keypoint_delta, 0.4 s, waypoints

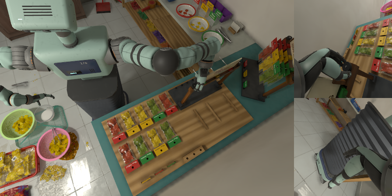R -693 1007 412, 0 100 -1, 77 1 63, 81, tips 13 -10 103, 18 89 104, 3 90 105. L 285 668 375, 0 100 0, 3 0 100, 28, tips 13 -20 104, 18 -61 105, 3 -59 104. Base. Camera 1749, 4 91 41, 100 -4 0

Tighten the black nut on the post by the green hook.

R499500499501501501501501501 L498500500459499488540500515t500503500i500498500m500498500 B500500500
